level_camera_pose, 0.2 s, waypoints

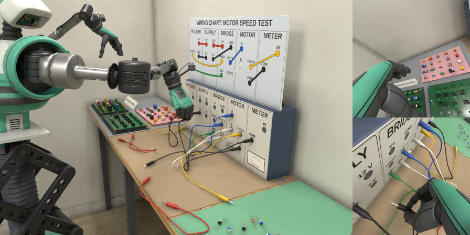R 36 387 1189, 3 92 39, 50 32 -80, 0, tips 15 36 123, 16 57 124, 6 45 63, -10 43 56, -22 42 51. L -320 157 1490, 0 100 0, -70 0 -71, 96, tips 15 12 123, 21 -106 124, 4 -106 125, -13 -107 122, -28 -104 102. Base. Camera 510, 0 31 95, 100 1 0
R509597547503592539550532420000t500500500i500500500m500500500r500500500l500500500 L420539622500600500430500429096t500500500i500500500m500500500r500500500l500500500 B500500500

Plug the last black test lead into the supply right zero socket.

R512598548506592539538535414001t501506498i501494498r500499500
